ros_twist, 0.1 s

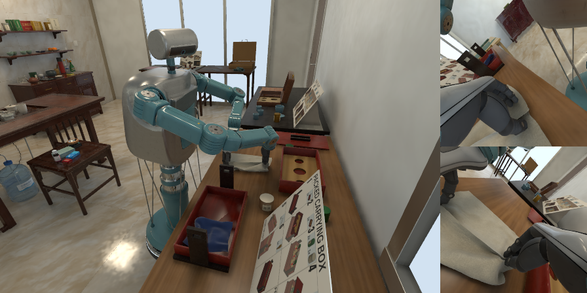R 539 20 44, 0 0 -100, 2 100 0, 0, tips 14 38 125, 24 46 124, 5 50 126. L 341 12 15, 0 0 -100, 2 100 0, 40, tips 15 -19 124, 21 -73 125, 4 -75 125. Base. Camera 592 -1000 664, -24 85 -47, 96 26 -3

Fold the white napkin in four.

right_twist: {linear: {x: 0.000, y: 0.000, z: 0.000}, angular: {x: 0.00, y: 0.00, z: 0.00}}
right_gripper: {position: 0.000}
right_thumb: {thumb_x: 0.000, thumb_y: 0.000, thumb_z: 0.000}
right_index: {index_x: 0.000, index_y: 0.000, index_z: 0.000}
right_middle: {middle_x: 0.000, middle_y: 0.000, middle_z: 0.000}
left_twist: {linear: {x: 0.000, y: 0.003, z: -0.001}, angular: {x: 0.00, y: 0.00, z: 0.00}}
left_gripper: {position: 0.041}
left_thumb: {thumb_x: 0.000, thumb_y: 0.000, thumb_z: 0.000}
left_index: {index_x: 0.000, index_y: 0.000, index_z: 0.000}
left_middle: {middle_x: 0.000, middle_y: 0.000, middle_z: 0.000}
cmd_vel: {linear: {x: 0.000, y: 0.000}, angular: {z: 0.00}}
